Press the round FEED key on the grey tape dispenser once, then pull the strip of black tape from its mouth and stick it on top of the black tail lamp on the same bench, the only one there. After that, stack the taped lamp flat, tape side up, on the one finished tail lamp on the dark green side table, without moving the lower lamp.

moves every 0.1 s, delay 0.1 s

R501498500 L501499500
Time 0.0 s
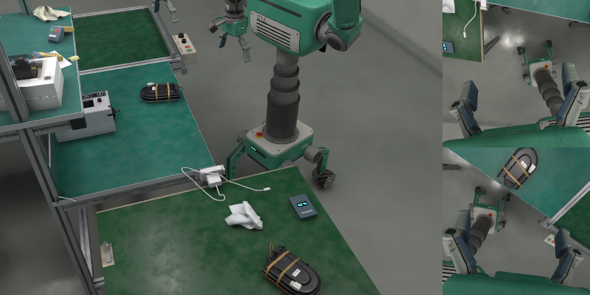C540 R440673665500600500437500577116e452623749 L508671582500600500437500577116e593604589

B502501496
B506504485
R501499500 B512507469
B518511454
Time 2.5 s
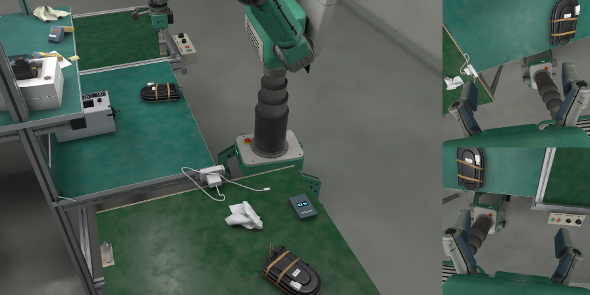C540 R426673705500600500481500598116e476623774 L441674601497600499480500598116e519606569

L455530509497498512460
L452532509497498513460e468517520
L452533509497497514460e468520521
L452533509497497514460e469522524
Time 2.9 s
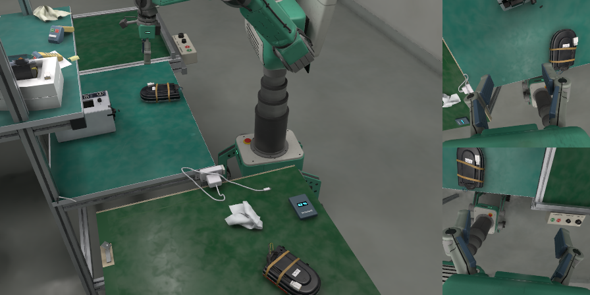C540 R425673705500600500481500598116e476623774 L425686605484599495478501597072e510610575

L452532510497497514460e469524527
L452532510496498514468e468527528
L452532509496498514500
L452532509497497514500
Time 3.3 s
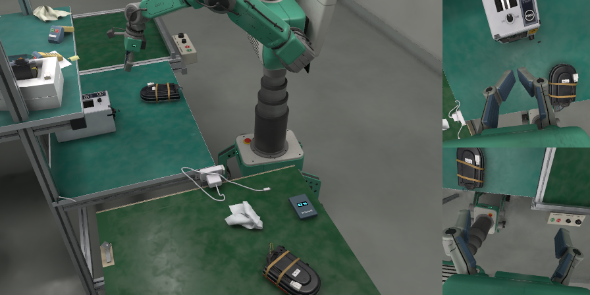C540 R425673705500600500481500598116e476623774 L402701610465593489473501596000e495622589

L454530509497497513500
L458528508497498512500
L468521506498499510500
L479513504499499507500
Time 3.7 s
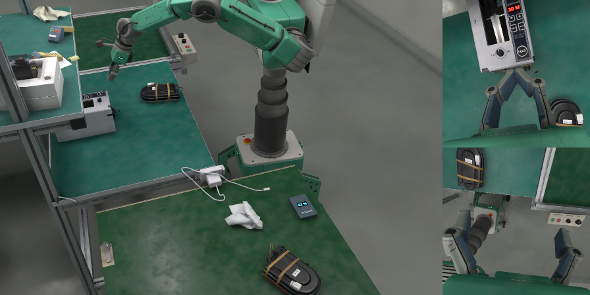C540 R425673705500600500481500598116e476623774 L384714614451586484470501595000e486636600

L490504501
hold
L501498498500500502500
hold
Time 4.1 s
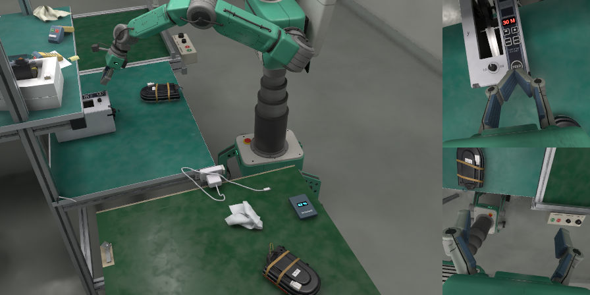C540 R425673705500600500481500598116e476623774 L380717614447583483469500595000e484638601

hold
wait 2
L502498499
L503498499
hold
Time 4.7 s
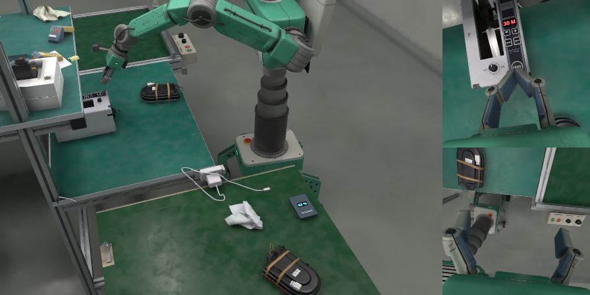C540 R425673705500600500481500598116e476623774 L380717614446583483469500595000e485638602

L502498499
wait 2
L496503497
L490509495
L486515494
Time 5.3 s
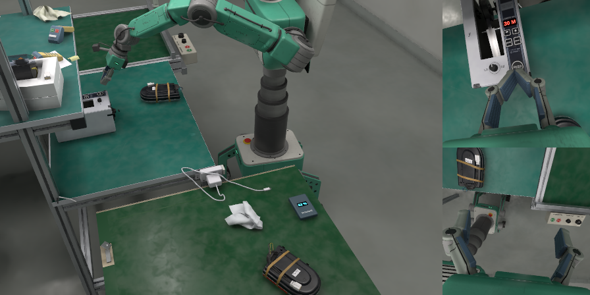C540 R425673705500600500481500598116e476623774 L379717614446583483469500595000e484638601

L487516494500501500500
L492514496
L498511498
L501509500
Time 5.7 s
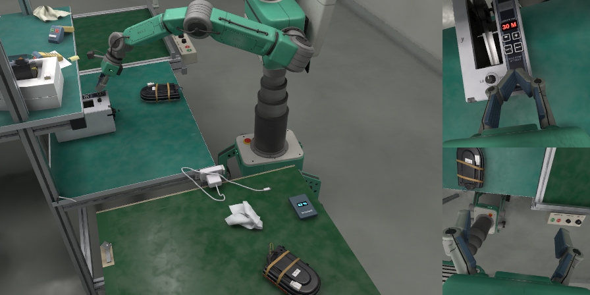C540 R425673705500600500481500598116e476623774 L374724612447583483470500595000e480649601

L502507500
L502504499
hold
hold
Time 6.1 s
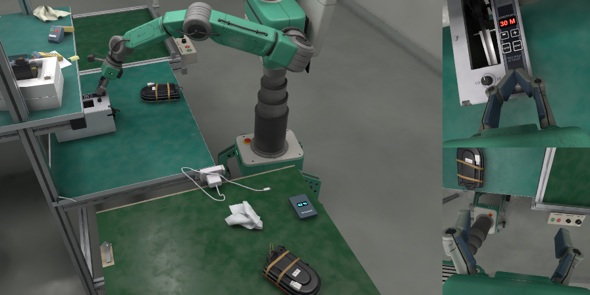C540 R426673705500600500481500598116e476623774 L374727612446583483470500595000e480649601

hold
L504492499500500499518
L509483499
L526484494501500496500e509476487
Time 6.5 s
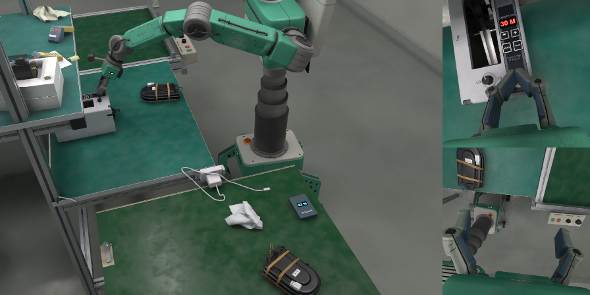C540 R425673705500600500481500598116e476623774 L375724612447583483470500595000e481647601

L542493489503500492500
L549504486504500490500
L546514485503500491500
L530525487502500493500
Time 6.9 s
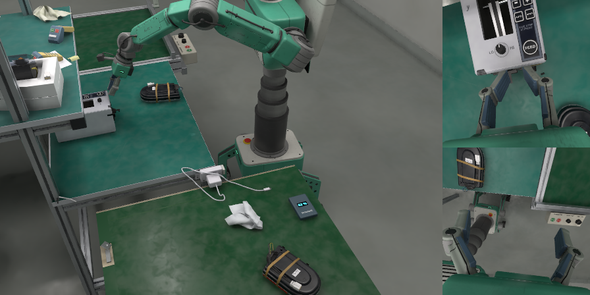C540 R426673705500600500481500598116e476623774 L392725607456589486470500595024e487634593

L513532489
L501530493
L496522495
L494514497
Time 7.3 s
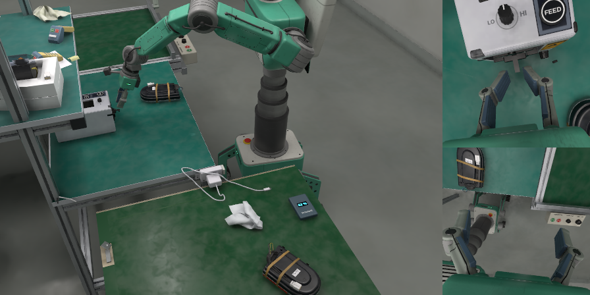C540 R425673705500600500481500598116e476623774 L394737604459591487470500595024e484639592

L494511497
L497506498
L500502498
hold
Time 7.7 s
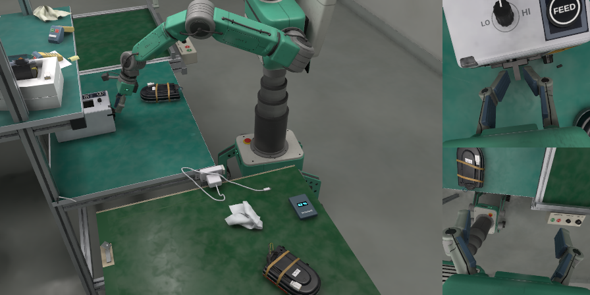C540 R425673705500600500481500598116e476623774 L392741603460591487470500595024e482643592

hold
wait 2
L501498500500500500484
hold
hold
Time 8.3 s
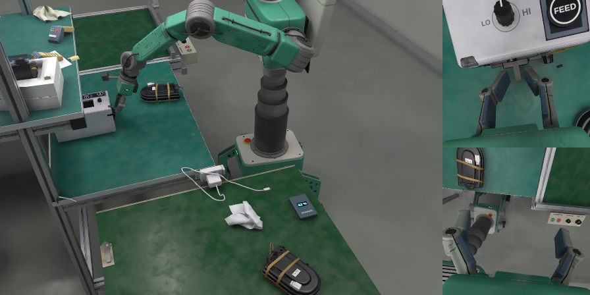C540 R425673705500600500481500598116e476623774 L392740603460591487470500595024e482643592

hold
hold
hold
L505499500500500500497
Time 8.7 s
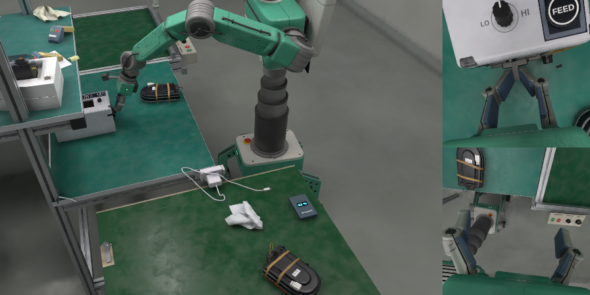C540 R425673705500600500481500598116e476623774 L392740603460591487470500595009e482643592

L511499502
L519496506e505489502
L526491509
L530487517501501498500
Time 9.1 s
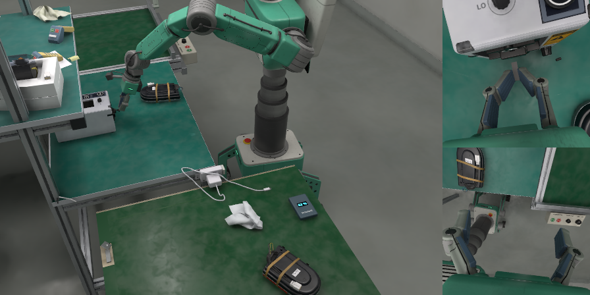C540 R425673705500600500481500598116e476623774 L397740605460591487470500595009e484640593

L533486530501503494500
L535487543502504491500
L536489551503505489500
L534493552503506489505
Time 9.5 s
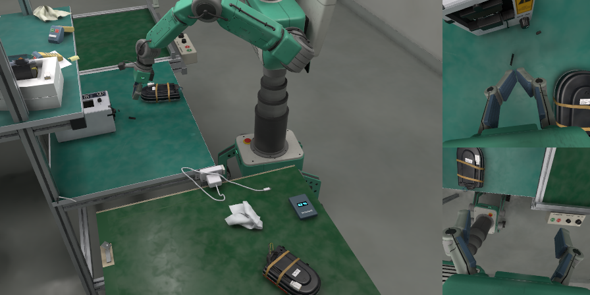C540 R425673705500600500481500598116e476623774 L410735618467594490474501597003e489630597

L522496533502504492500
L509498512
hold
hold
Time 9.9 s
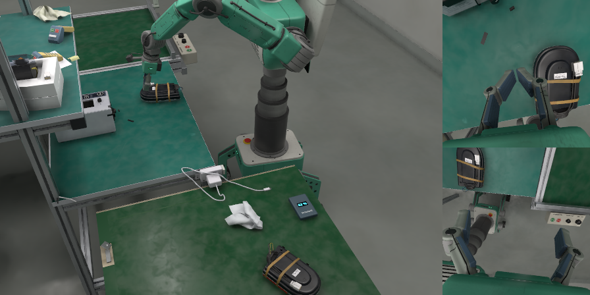C540 R425673705500600500481500598116e476623773 L417734630475597493478501598005e490629600

L502498499500500500500
hold
hold
hold
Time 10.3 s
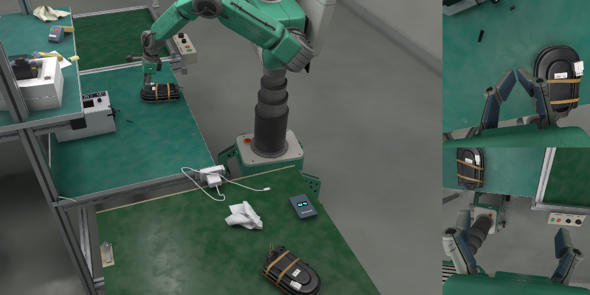C540 R425673705500600500481500598116e476623773 L418734630475597493478501598005e490629600

hold
hold
hold
hold
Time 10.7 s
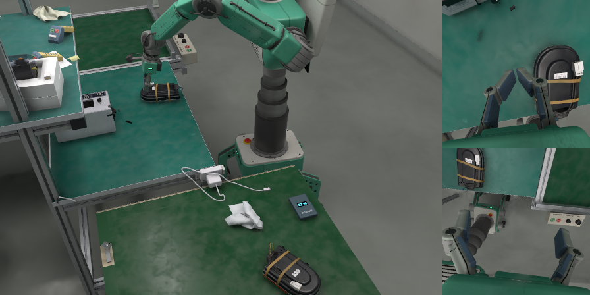C540 R425673705500600500481500598116e476623773 L417734630475597493478501598005e490629600

hold
hold
hold
hold
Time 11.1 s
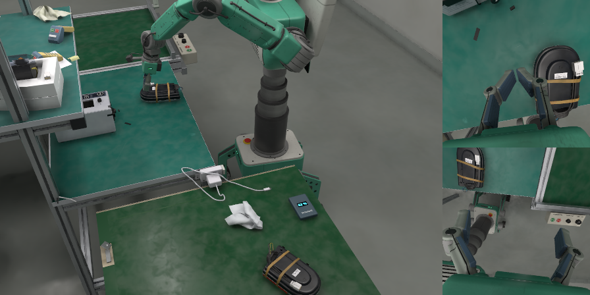C540 R425673705500600500481500598116e476623774 L417734630475597493478501598005e490629600

hold
hold
hold
hold
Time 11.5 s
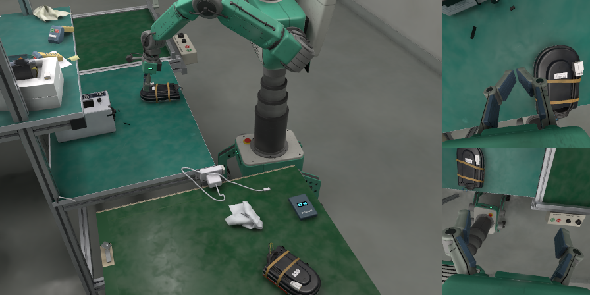C540 R425673705500600500481500598116e476623774 L417734630475597493478501598005e490629600

hold
hold
hold
hold
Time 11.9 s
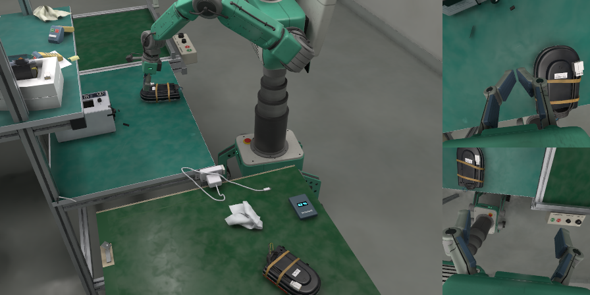C540 R425673705500600500481500598116e476623774 L417734630475597493478501598005e490629600

hold
hold
hold
hold
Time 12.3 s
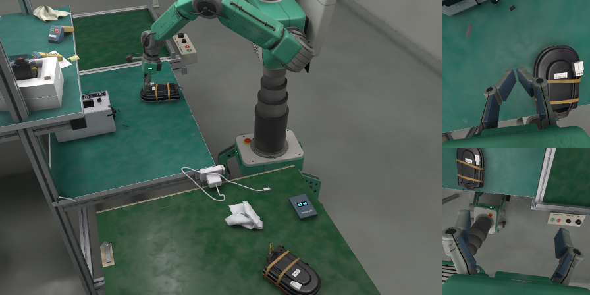C540 R425673705500600500481500598116e476623774 L417734630475597493478501598005e490629600

hold
hold
hold
hold
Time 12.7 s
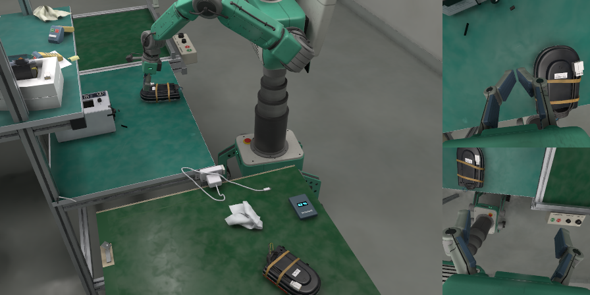C540 R425673705500600500481500598116e476623774 L417734630475597493478501598005e490629600

hold
hold
hold
hold
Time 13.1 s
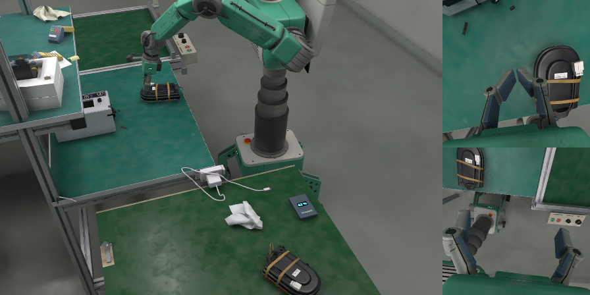C540 R425673705500600500481500598116e476623774 L417734630475597493478501598005e490629600

hold
hold
hold
hold
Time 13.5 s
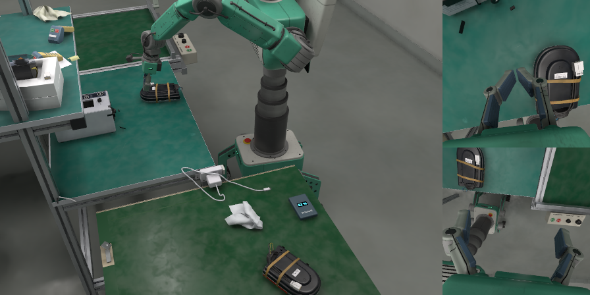C540 R425673705500600500481500598116e476623774 L417734630475597493478501598005e490629600

hold
hold
hold
hold
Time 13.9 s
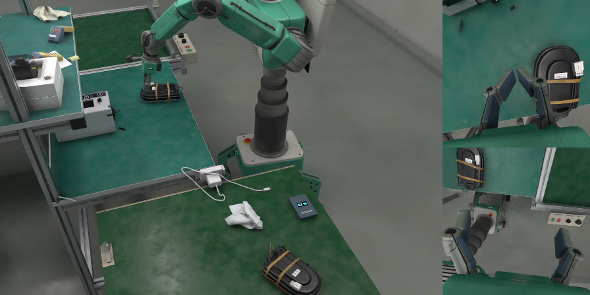C540 R425673705500600500481500598116e476623774 L417734630475597493478501598005e490629600

hold
hold
hold
hold
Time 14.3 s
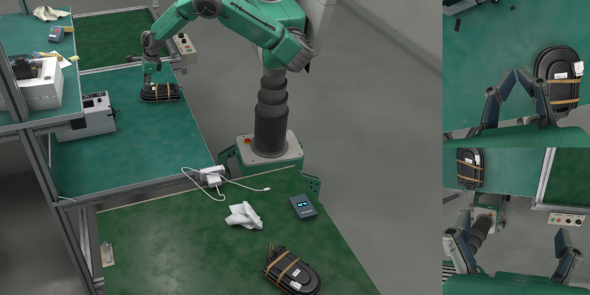C540 R425673705500600500481500598116e476623774 L417734630475597493478501598005e490629600

hold
hold
hold
hold
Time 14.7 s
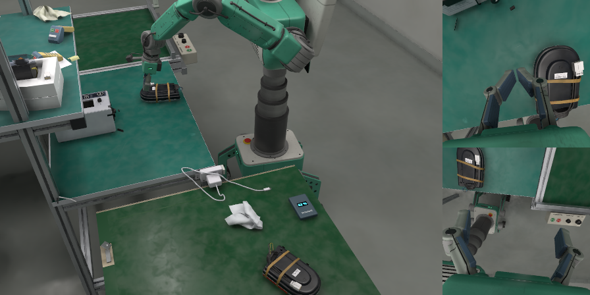C540 R425673705500600500481500598116e476623774 L417734630475597493478501598005e490629600

hold
hold
hold
hold
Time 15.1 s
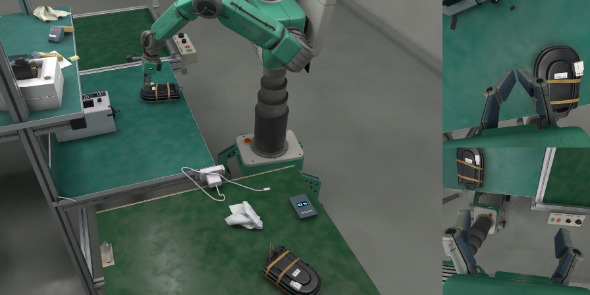C540 R425673705500600500481500598116e476623774 L417734630475597493478501598005e490629600

hold
hold
hold
hold
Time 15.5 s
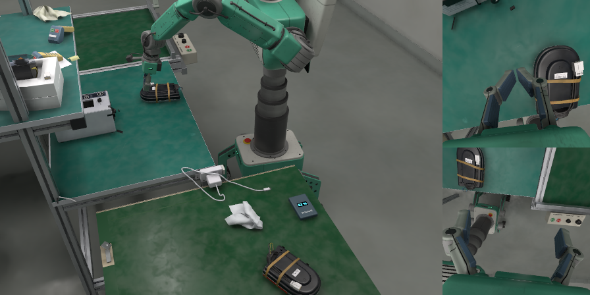C540 R425673705500600500481500598116e476623774 L417734630475597493478501598005e490629600

hold
hold
hold
hold
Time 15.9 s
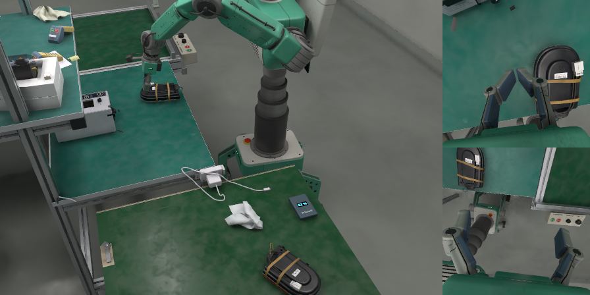C540 R425673705500600500481500598116e476623774 L417734630475597493478501598005e490629600

hold
hold
hold
hold
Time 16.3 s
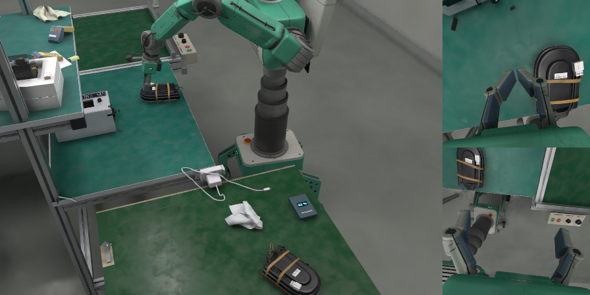C540 R425673705500600500481500598116e476623774 L417734630475597493478501598005e490629600

hold
hold
hold
hold
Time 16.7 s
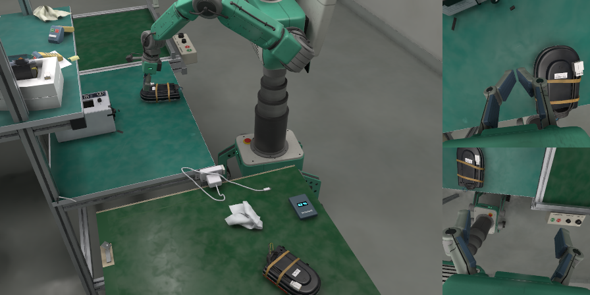C540 R425673705500600500481500598116e476623774 L417734630475597493478501598005e490629600

hold
hold
hold
hold
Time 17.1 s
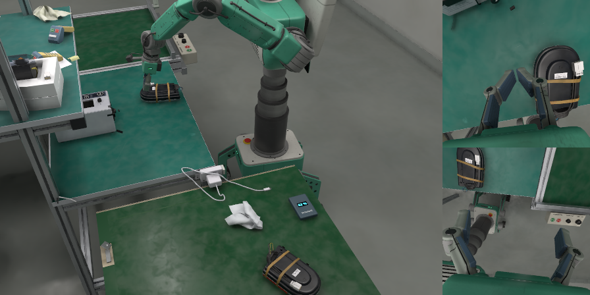C540 R425673705500600500481500598116e476623774 L417734630475597493478501598005e490629600

hold
hold
hold
hold
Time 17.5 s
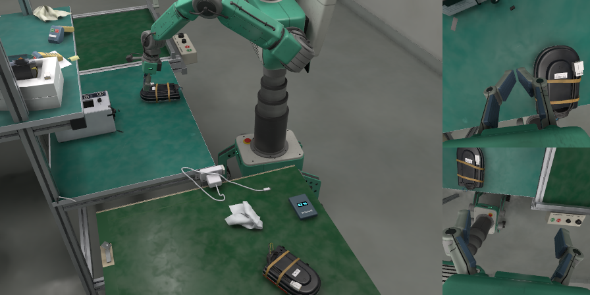C540 R425673705500600500481500598116e476623774 L417734630475597493478501598005e490629600

hold
hold
hold
hold
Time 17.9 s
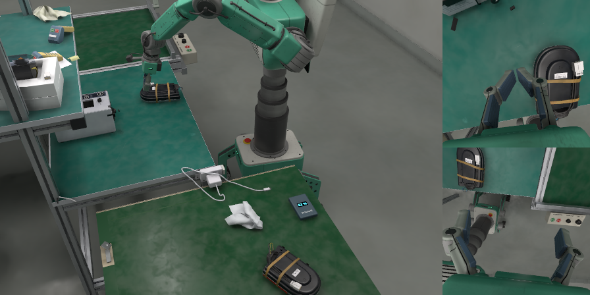C540 R425673705500600500481500598116e476623774 L417734630475597493478501598005e490629600

hold
hold
hold
hold
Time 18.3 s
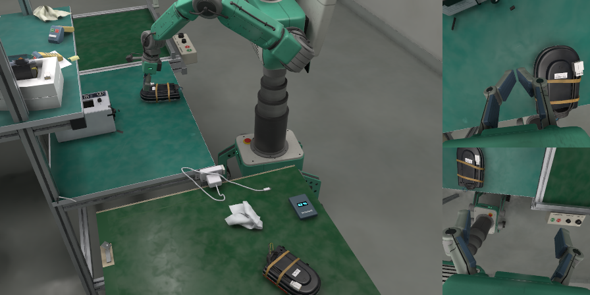C540 R425673705500600500481500598116e476623774 L417734630475597493478501598005e490629600

hold
hold
hold
hold
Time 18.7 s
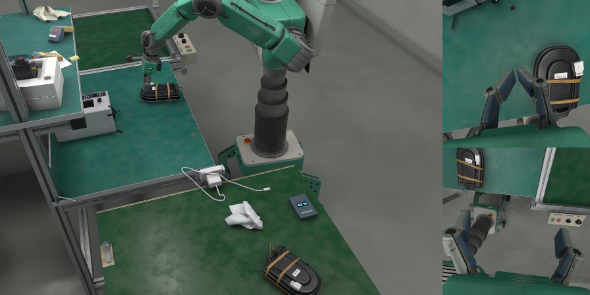C540 R425673705500600500481500598116e476623774 L417734630475597493478501598005e490629600

hold
hold
hold
hold
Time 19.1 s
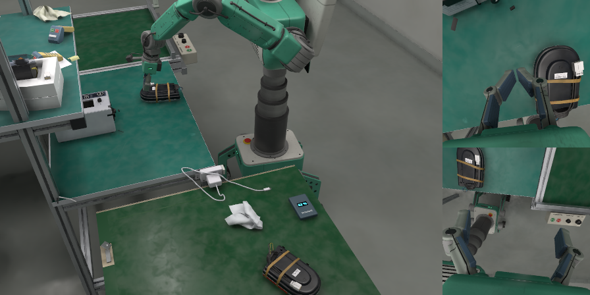C540 R425673705500600500481500598116e476623774 L417734630475597493478501598005e490629600

hold
hold
hold
hold
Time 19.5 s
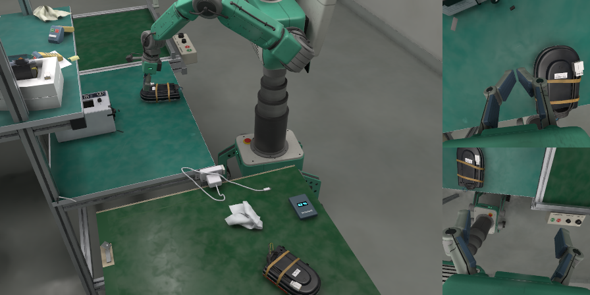C540 R425673705500600500481500598116e476623774 L417734630475597493478501598005e490629600

hold
hold
hold
hold
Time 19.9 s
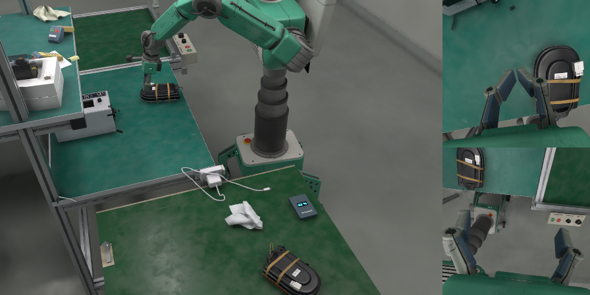C540 R425673705500600500481500598116e476623774 L417734630475597493478501598005e490629600

hold
hold
hold
hold
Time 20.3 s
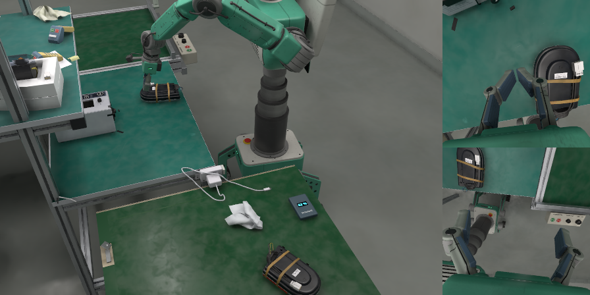C540 R425673705500600500481500598116e476623774 L417734630475597493478501598005e490629600

hold
hold
hold
hold
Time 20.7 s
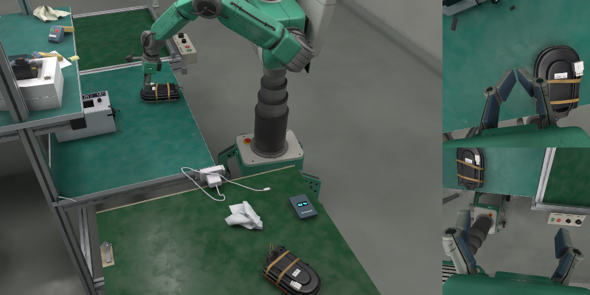C540 R425673705500600500481500598116e476623774 L417734630475597493478501598005e490629600

hold
hold
hold
hold
